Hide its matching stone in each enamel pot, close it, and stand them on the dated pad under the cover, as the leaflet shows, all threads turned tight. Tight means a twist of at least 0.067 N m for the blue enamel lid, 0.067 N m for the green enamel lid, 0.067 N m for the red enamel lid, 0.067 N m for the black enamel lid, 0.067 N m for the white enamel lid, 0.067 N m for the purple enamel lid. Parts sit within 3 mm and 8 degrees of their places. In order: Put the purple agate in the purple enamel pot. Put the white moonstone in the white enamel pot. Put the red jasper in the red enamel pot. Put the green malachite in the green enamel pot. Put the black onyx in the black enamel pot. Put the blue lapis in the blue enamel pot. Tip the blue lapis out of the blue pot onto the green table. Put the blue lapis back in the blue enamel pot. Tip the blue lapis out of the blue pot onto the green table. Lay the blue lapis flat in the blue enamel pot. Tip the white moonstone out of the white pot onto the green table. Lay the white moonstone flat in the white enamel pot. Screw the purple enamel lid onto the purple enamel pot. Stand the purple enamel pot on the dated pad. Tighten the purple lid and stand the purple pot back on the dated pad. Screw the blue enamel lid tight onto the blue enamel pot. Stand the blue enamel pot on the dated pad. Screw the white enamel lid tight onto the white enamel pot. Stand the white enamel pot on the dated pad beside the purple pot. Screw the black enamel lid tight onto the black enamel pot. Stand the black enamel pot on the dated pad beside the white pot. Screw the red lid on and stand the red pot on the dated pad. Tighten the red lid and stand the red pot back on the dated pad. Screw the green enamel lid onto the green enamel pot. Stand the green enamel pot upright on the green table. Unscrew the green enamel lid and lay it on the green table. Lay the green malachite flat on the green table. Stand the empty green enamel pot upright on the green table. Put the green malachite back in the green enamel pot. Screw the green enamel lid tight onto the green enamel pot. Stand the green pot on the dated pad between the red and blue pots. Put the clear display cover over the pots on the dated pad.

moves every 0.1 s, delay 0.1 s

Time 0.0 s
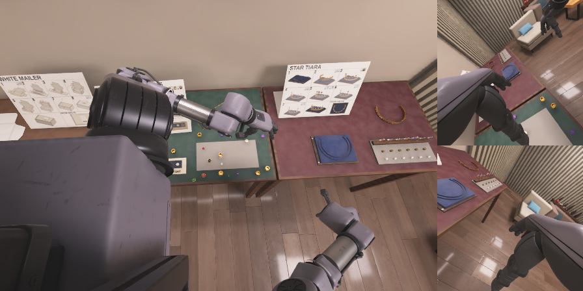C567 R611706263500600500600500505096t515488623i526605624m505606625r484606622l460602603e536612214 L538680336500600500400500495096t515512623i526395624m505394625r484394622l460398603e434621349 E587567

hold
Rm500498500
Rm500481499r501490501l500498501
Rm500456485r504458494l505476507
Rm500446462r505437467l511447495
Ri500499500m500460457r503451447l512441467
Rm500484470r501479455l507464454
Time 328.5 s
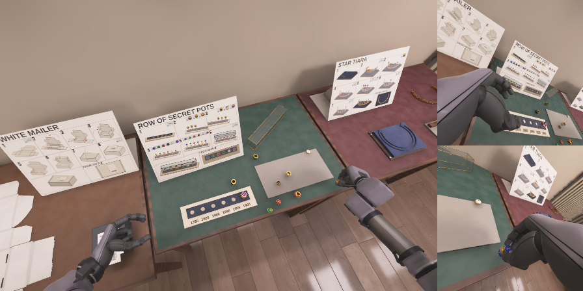C560 R633699327499600501542499591011t515534624i522562625m505560625r488543556l472541551e630622227 L447657274584543534547477415048t515484624i523422626m505422625r489460566l473462559e434640156 E483560

R491492500500492500500
R490492501500492500500
R490493501500492500500
R490494501499491500500
R490494501499490500500
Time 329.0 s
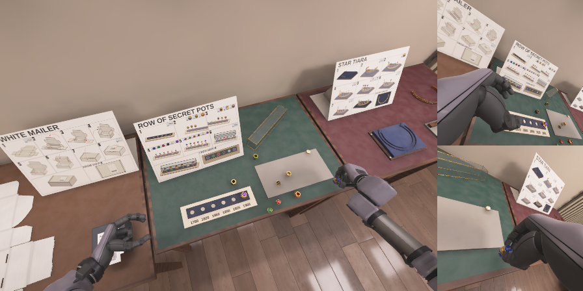C560 R628695327500600501529499596011t515534624i522562625m505560625r488543556l472541551e633619227 L447657274584543535547477415048t515484624i523422626m505422625r489460566l473462559e434640156 E483560

R490493501500491500500
R489494501500490500500
R489495501500490500500
R489495501500490500500
R489495501500491501500
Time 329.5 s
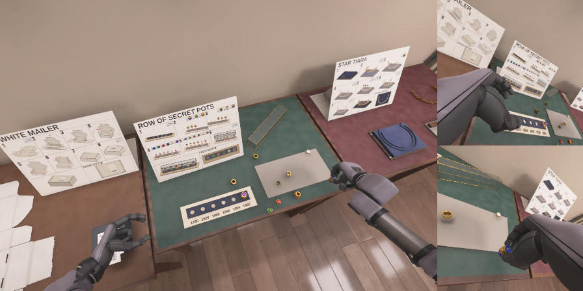C560 R623692327500600500511500599011t515534624i522562625m505560625r488543556l472541551e636615228 L447657274584543534547477415048t515484624i523422626m505422625r489460566l473462559e434640156 E483560

R489495501500490501500
R490495501500490500500
R489495501500490500500
R489495501500490500500
R489495501500490500500
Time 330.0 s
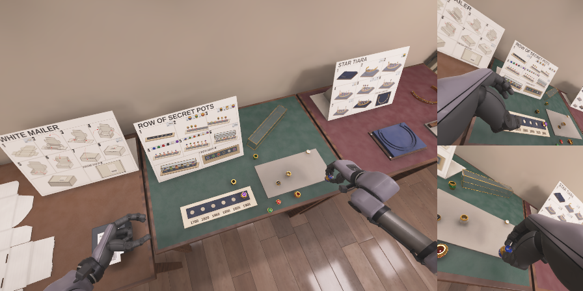C560 R617690328499600500494500600011t515534624i522562625m505560625r488543556l472541551e637613229 L447657274584543535547477415048t515484624i523422626m505422625r489460566l473462559e434640156 E483560

R489495501500491500500
R488495501500491500500
R488495501499491500500
R488495501499491500500
R489495501500492500500
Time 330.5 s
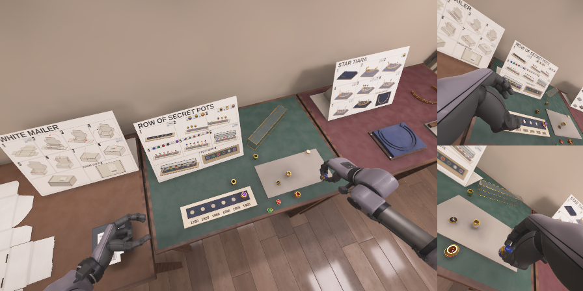C560 R611688328500600500477500597011t515534624i522562625m505560625r488543556l472541551e638611231 L447657274584543535547477415048t515484624i523422626m505422625r489460566l473462559e435640156 E483560

R489496501500492500500
R489496501500493500500
R488496502500493501500
R488498501500493500500
R489499501500494500500
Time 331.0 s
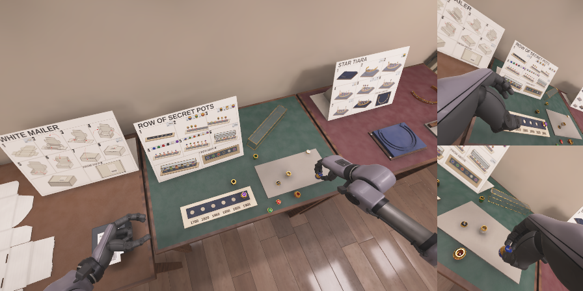C560 R606686329500600500464500593011t515534624i522562625m505560625r488543556l472541551e638612232 L447657274584543535547477415048t515484624i523422626m505422625r489460566l473462559e435640156 E483560

R493500500
R497499501
hold
hold
hold
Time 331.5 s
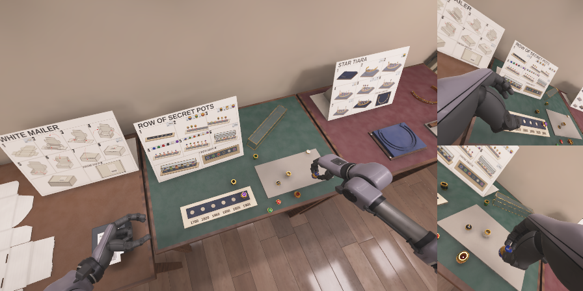C560 R602685329500600500459500591011t515534624i522562625m505560625r488543556l472541551e636614233 L447657274584543535547477415048t515484624i523422626m505422625r489460566l473462559e435640156 E483560

B501503500
B504511500
B507524500
B510538500
B513549500
B516557500
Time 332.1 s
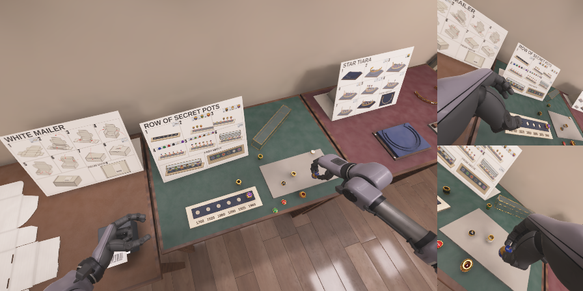C560 R600690328500600500459500591011t515534624i522562625m505560625r488543556l472541551e633619232 L444662274584543535547477415048t515484624i523422626m505422625r489460566l473462559e431645155 E483560

B517561500
B518565499
B518563499
B517560500
B515554500
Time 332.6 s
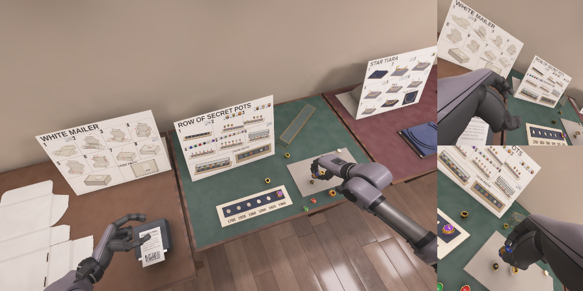C560 R596688324500600500459500591011t515534624i522562625m505560625r488543556l472541551e631616228 L440660269583543535547477415048t515484624i523422626m505422625r489460566l473462559e429642151 E483560

B512545500
R501500499 B509532500
B505519500
hold
hold
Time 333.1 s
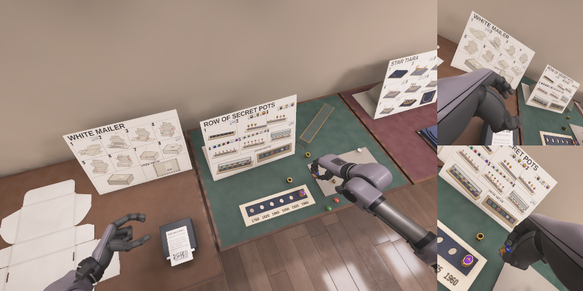C559 R602689327500600500459500591011t515534624i522562625m505560625r488543556l472541551e636617230 L446661272583543534547477415048t515484624i523422626m505422625r489460566l473462559e434644153 E483560

hold
hold
hold
hold
hold
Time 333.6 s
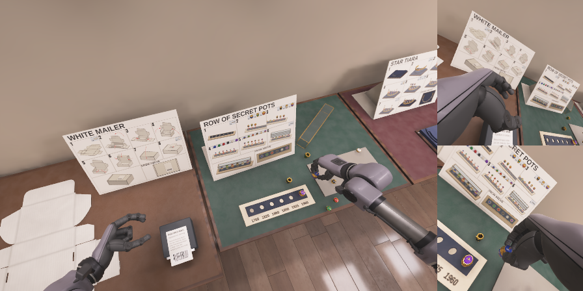C559 R603689327500600500459500591011t515534624i522562625m505560625r488543556l472541551e637617231 L447661272583543535547477415048t515484624i523422626m505422625r489460566l473462559e435644153 E483560

R501499491496500506500 L495506508498498497500
R498498483493500513500 L490512517495496494500
R486496485493498517500 L488515525493495491500
R469494493495494518500 L487515527492495490500
R456492501497491517500 L484515529492495489500
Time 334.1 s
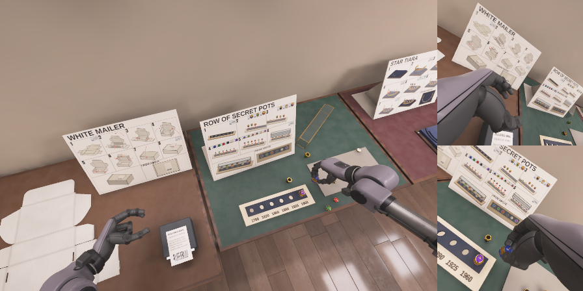C560 R598691321486599493458500591011t515534624i522562625m505560625r488543556l472541551e640611232 L442667277585538536549468419048t515484624i523422626m505422625r489460566l473462559e433649159 E483560

R454490506499490515500 L485515532492495488500
R452488511501490515500 L487514536491495487500
R450486514502490515500 L488513538490495485500
R447484516503489515500 L488510541489495483500
R448482517503489514500 L490507543489496483500
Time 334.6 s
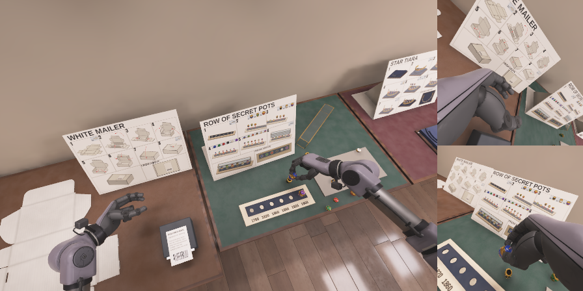C560 R574685324461591487445488583011t515534624i522562625m505560625r488543556l472541551e631624236 L435674294589523539545445429048t515484624i523422626m505422625r489460566l473462559e432653179 E483560

R448480518504489514500 L494502546488497482500
R448479520505489514500t501516495i499490496m500495498 L498498547488498481500
R447477520506489514500 L501492546488500481500
R447475520507489514500 L505488545488501481500
R448474521507489514500 L510483544488503482500
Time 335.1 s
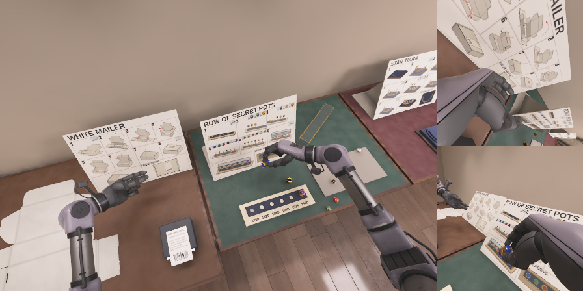C559 R548673334443580484435467569011t514534624i522561625m505560625r488543556l472541551e613638248 L435671318592500539524420445048t515484624i523422626m505422625r489460566l473462559e433649209 E483560

R449473522507489513500 L515479541489504483500
R449471521508490513500t504517494m500494498 L518475537489505484500
R451471520509490513500 L519474532490505486500
R453470518509490513500 L523472528490505488500
R455469519508491512500 L524471526491505489500
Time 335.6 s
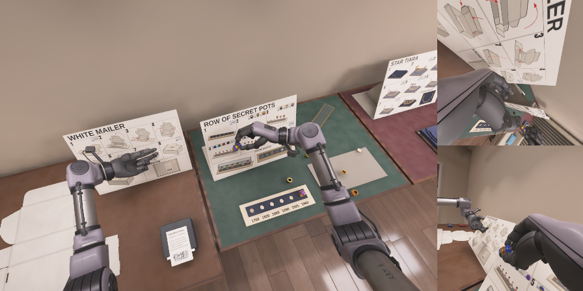C559 R521658344428567482435443550011t514534624i522561624m505560625r488543556l472541551e589642264 L443659338591479535493408461048t515484624i523422626m505422625r489460566l473462559e433637236 E483560

R457469517508492512500 L525471522492506490500
R457469517509491512500 L526471519493506491500
R460470515509492512500 L524473516493506493500
R463470513508492511500 L525474514494506494500
R465471511508493510500 L523474513494505494500
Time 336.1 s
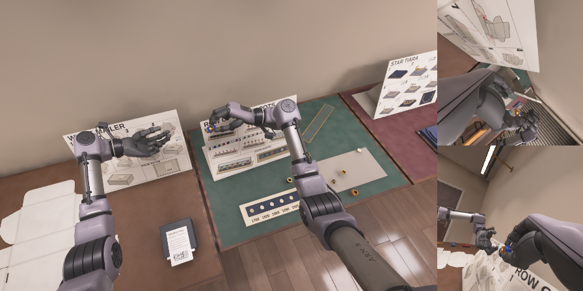C559 R496640353417552479444422527011t514534624i522561625m505560625r488543556l472541551e566632283 L457643350590467529473406478048t515484624i523422626m505422625r489460566l473462559e438623253 E483560

R468472511508494510500 L522476511495505495500
R472475509507494509500 L520479508495505496500
R476478507506495508500 L518481506496504497500
R485485504504497505500 L511488504498502498500
R494495501
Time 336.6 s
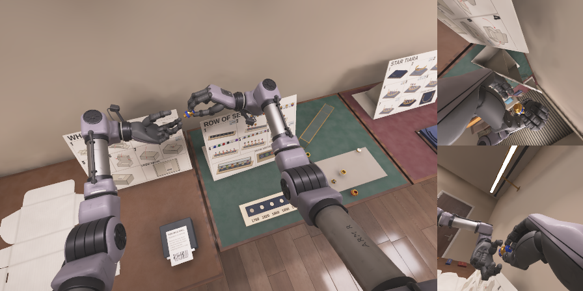C559 R482627358412541475455412512011t514534624i522561625m505560625r488543556l472541551e555619293 L466632354589462525464407488048t515484624i523422626m505422625r489460566l473462559e441617259 E483560

hold
L500500500
hold
R501500500
hold
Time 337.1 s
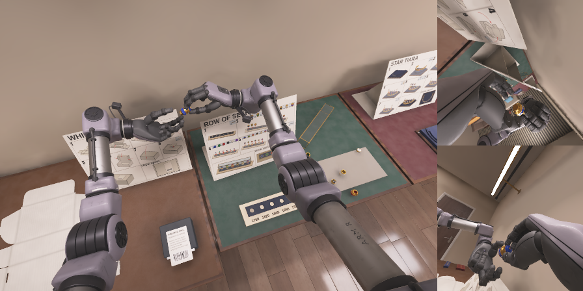C559 R480626358412540475456411511011t514534624i522561625m505560625r488543556l472541551e554617294 L467631355589462525464408488048t515484624i523422626m505422625r489460566l473462559e441616260 E483560

hold
hold
R500500500500501501500 L504498501t500496500i500504500m500504500
R500500500501502501500t504516494m500493497 L509495503t500492500i499508500m500507500
R500500501501502500500 L512494504t500490500i499510500m500510500
R500500501501502500500 L511495504500500499500t500489500i499510500m500510500
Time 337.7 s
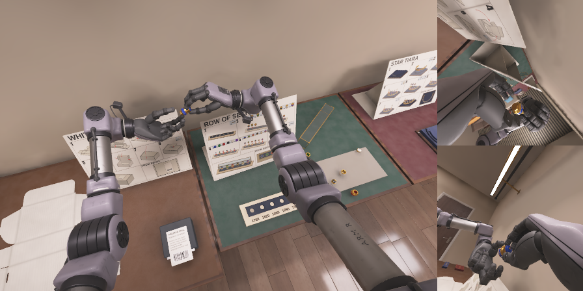C559 R481626358411540476457410511011t514534624i522561625m505560625r488543556l472541551e555618293 L469630355589462525464408488040t515481624i523425626m505425625r489460566l473462559e442616260 E483560

Rt503518494i499489497 L509496503t500492500m500505500
Rt503519493i499489496m500493497 L507497502t500497500i500505500m500505500
L504499501t500501500m500501500
R500500500499501500500 L503499501501500501500t501495499i500505499m500504499r500500499l500500499
R500500500 Lt501493498i500505498m500504498r500500497l500500497
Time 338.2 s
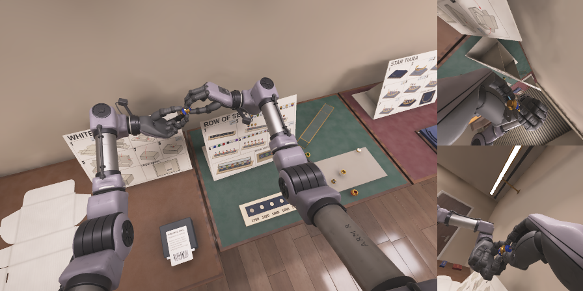C559 R481626358411540478457410511011t515535624i522562625m505560625r488543556l472541551e555619293 L473628357589461525463408488021t515471624i522436626m505435626r489460566l473462559e444616261 E483560

R500500500498501499500 L501500500502499500500t501492498
L500500500502499500500t501492498i500505499r500500497l500500498
R499500500499501500500 Lt501491497i500505498m500504498r500500497l500500498
R500500500499501500500 L500499500501499501500i500506498l500500498
R500500500497501499500 L500499500502499501500t500490497i499507498m500505498r500500497l500500498
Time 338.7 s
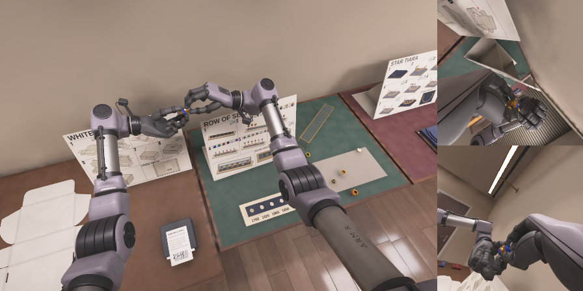C559 R481626358411540479457411514011t515535624i522562625m505559625r488543556l472541551e555621291 L473628357589461525464408485018t515469624i522437625m505437625r489460562l473462556e445617260 E483560

R500500500494503498500 L500499500505498501500t500489497l500499498
R500500500490505497500 L500500500508496502500t500487497i499508498m500506498r500499497l500499498
R500500499486507496500 L500500499511495503500l500499498
R500500499482509495500 L500500499513493503500t501488497r500499498l500499498
R500500500478511495500 L500499499516492504500t501490497m500506498r500499498
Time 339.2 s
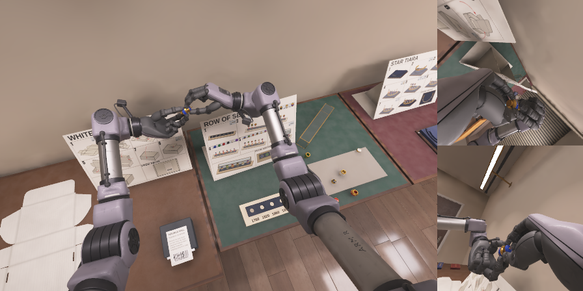C559 R481626358411541479454416528011t515535624i522562625m505559625r488543556l472541551e556627287 L473628356589462525468409474017t515469624i522437625m505437625r488459558l473461552e447622257 E483560

R500501499476512494500 L500500499518491505500t500491498i499507499m500505499r500499499l500499499
R500500499474513493500 L500500499520490505500t500491497i499507498r500499499
R499499499471514492500 L500500500522489505500t500490497m500506498
R499499500469515492500 L501500499524489506500t501491497i500506498m500505498r500499500
R499499500468516492500 L501500499525488507500t501493498
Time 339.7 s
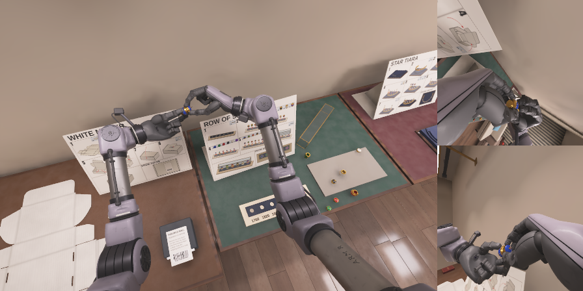C559 R481626358412543479456443569011t515535624i522562625m505560625r488543556l472541551e554637275 L473628356588461527482421442017t515469624i522437625m505437625r488458556l472460551e452632249 E483560

R499498500467517491500 L500500500525488507500m500504499
R499499500466516490500 L500500500525488506500
R499499501466516490500 L500501500525488506500t500492498
R499499501466516490500 L501501500525487506500
R499499501467516490500 L501501499525487506500
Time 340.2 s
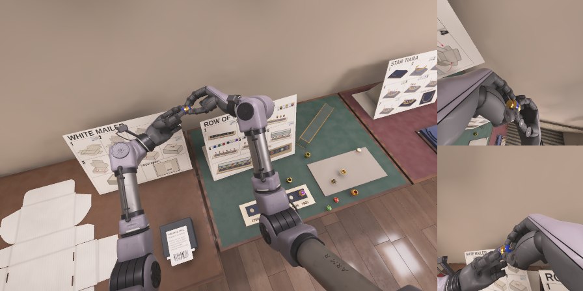C559 R481625358413544479476500597011t515535624i522562625m505559625r488543556l472541551e543638270 L474628356587460527506454412018t515470624i522437625m505437625r488457556l472460551e457639241 E483560

R498500501467515491500 L500501499524488506500t499493498
R498499501468515491500 L500501500524489507500i500505499
R498499501469514491500 L501501500523490506500
R499499501472513491500t503519493m500491496 L501501500521490506500m500503499
R498499501474512492500t503520493 L501501500520491505500t500494499
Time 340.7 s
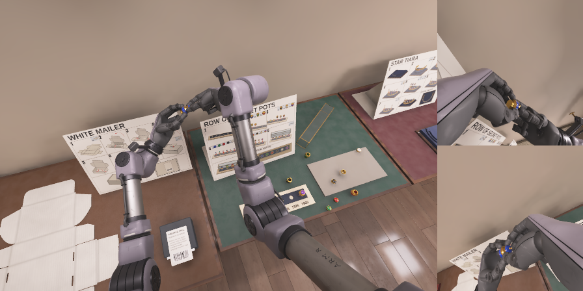C559 R480625358413545478507554584011t514535624i522561624m505560625r488543556l472541551e532629276 L474628356586458528529496404018t515469624i522437626m505437625r488457556l472460551e456640240 E483560

R498499500476510493500 L501500500518492505500
R498499500479508494500i499489496 L500500500515493504500t500495499
R499500500483507495500 L500500500512494504500m500502499
R499500500487506496500 L500500500510495503500t500495499i500504499r500501501l500500501
R499500500492503498500 L500500500506497502500t500496499
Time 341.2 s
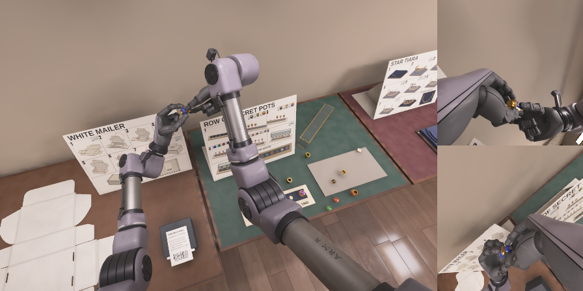C559 R480625358414546476528580554011t513535624i522561624m505560625r488543556l472541551e529619283 L474628356586457528541526413018t515470624i522437626m505437625r488457556l472460551e451635245 E483560

Lr500501502
Rt505519494 L501500499l500501501
hold
Lt500494499
Rt504518494i499490497 Lt500496499m500501500
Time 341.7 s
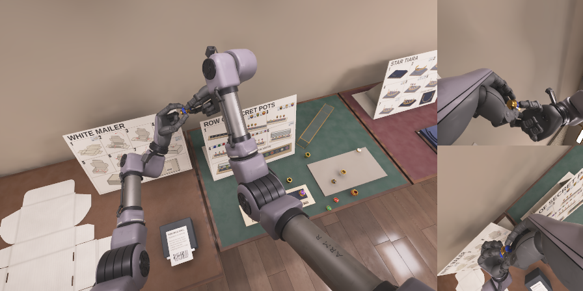C559 R480625358414546475530583547011t514535624i522561624m505560625r488543556l472541551e529617284 L474628356586457528543531415018t515470624i522437626m505437625r488458558l472461552e450633247 E483560

Rt504517494m500492496 L501500500500501500500t500499500i500501500
R499500500501499500500t504516494 L501500500499501499500t500501500i500499500m500499500
R499500500502499501500t504515495i499491497m500493497
R500500500503499501500 L501500500498501499500t500501500i500499500m500499500
R500500500507497502500 L500500500494503499500t500502500m500499500
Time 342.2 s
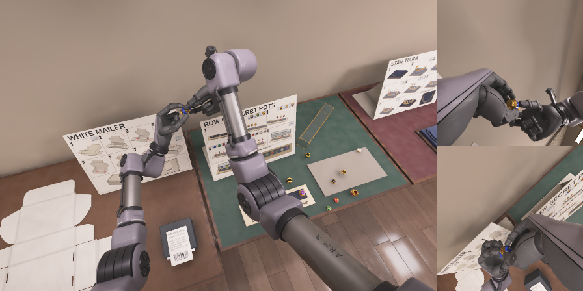C559 R480625358414545475529582549011t515534624i522562625m505560625r488543556l472541551e529618284 L474628356586456528543530415021t515471624i522435626m505435625r488458558l473461553e451634247 E483560

R500499500512494503500 L500500500490505498500t500504500i500497500m500497500
R500500499518491505500 L500500499486507496500t500505500i501494499m500495499r500501502l500500502
R500501499524488507500 L500500500482509495500i501494499m500496500r500501505l500501504
R501501499528487508500 L500499500479510494500i500497499r500501505l500501505
R501501499532485509500 L499499500476511494500i500500501r500501505l500501504
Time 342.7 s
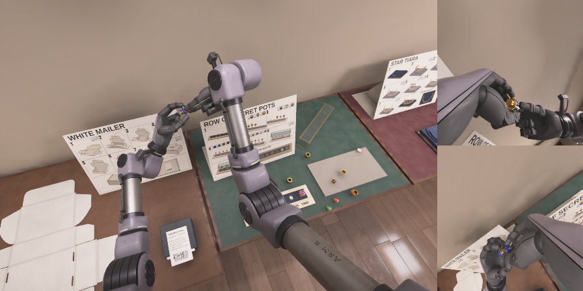C559 R480625358414546476517569571011t516534624i522562625m505560625r488543556l472541551e530624279 L474629356586457527534510407031t515476624i523429625m505431625r488459560l473461555e454638242 E483560

R501500499535483510500 L499499500473512493500i500501500
R501501499537482511500t501516495 L499499501471513492500r500500502l500500502
R501501500540481512500 L499499501469514491500i500501500r500500501l500500501
R501502500541481512500 L500499501469514491500
R501501500541481512500 L500499501469515492500
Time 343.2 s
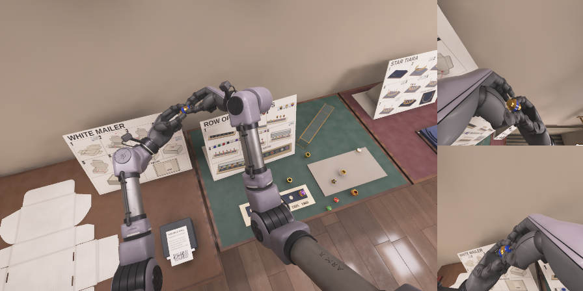C559 R480625358414545478482513597011t515534624i522562625m505560625r488543556l472541551e539636271 L474628356587459527511462408032t515476624i523429625m505430625r489460566l473462559e457640240 E483560

R501501500540481512500 L500499502469515492500
R501501501540480512500t502514495m500494497 L499499502469515492500
R501501501538481511500 L499500501471514492500
R501501501537482511500 L499500501472514493500
R501500501533483510500 L499499501475513493500
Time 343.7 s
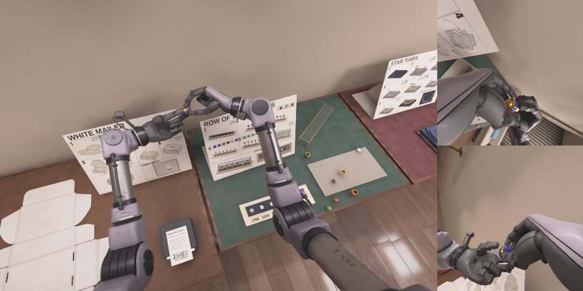C559 R480626358412543479456443569011t515534624i522562625m505560625r488543556l472541551e554637275 L474628356588460527482420442032t515476624i523430626m505430625r489460566l473462559e452632249 E483560

R501500501530485509500t502517495i499490497 L500499501477512494500
R501499502527486508500t502518494m500493497 L500500501480510495500
R500499501521489507500 L500499500484508496500
R500498500516491505500t503517494 L500500500488506497500
R500500499509495502500t503516495m500494498 L500500500493504499500
